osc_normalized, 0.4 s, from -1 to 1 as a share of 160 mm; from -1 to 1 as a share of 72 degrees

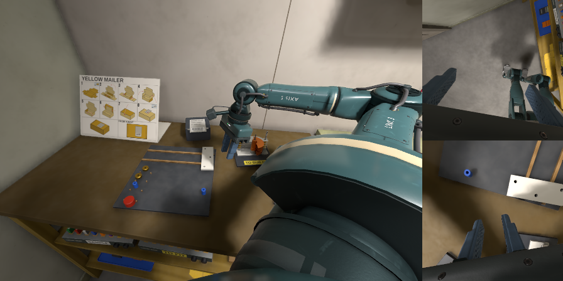R 331 -418 131, 9 19 -98, 91 -42 1, 29. L 402 420 359, 0 0 -100, 0 -100 0, 110. Base. Head -48 37. Camera 87 -65 500, 53 -59 -60, -74 -67 0

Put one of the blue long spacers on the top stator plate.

[0.032, 0.501, -0.206, -0.001, 0.004, -0.022, 0.47, 0.000, 0.000, 0.000, 0.000, 0.000, 0.000, -1.00, 0.000, 0.000, 0.000, 0.000, 0.000]
